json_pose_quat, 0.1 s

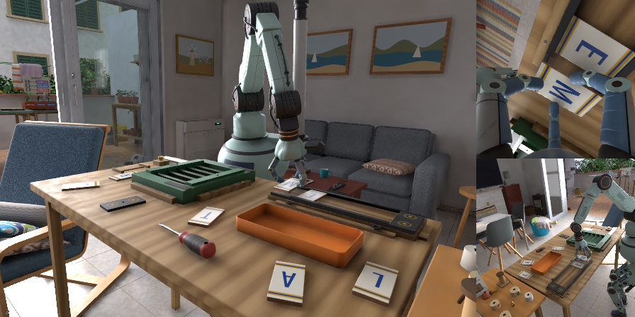R 278 316 48, -25 6 -96, 93 -24 -26, 50, tips 0 -29 134, 32 14 138, -32 15 138. Base. Camera 1191 591 319, -87 -45 -21, -47 88 3
{"arm": {"position": [0.278, 0.316, 0.048], "rotation": [0.104, -0.783, -0.607, 0.082], "gripper": 0.050, "thumb": [0.000, -0.029, 0.134], "index": [0.032, 0.014, 0.138], "middle": [-0.032, 0.015, 0.138]}, "base": [0.000, 0.000, 0.000]}

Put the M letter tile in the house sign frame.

{"arm": {"position": [0.277, 0.315, 0.042], "rotation": [0.101, -0.781, -0.611, 0.079], "gripper": 0.035, "index": [0.022, 0.012, 0.135], "middle": [-0.022, 0.013, 0.135]}}
